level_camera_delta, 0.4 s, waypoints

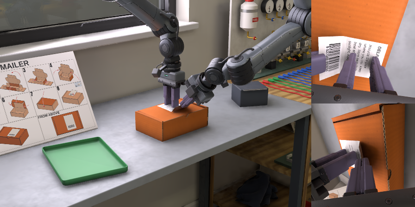R 98 557 1620, -46 70 54, 46 71 -53, 0. L 51 571 1674, 0 100 0, -65 0 76, 28. Base. Camera 659, 0 32 95, 100 1 0

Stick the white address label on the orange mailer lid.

R500501500500500500513 L499504500500500500500 B500500500
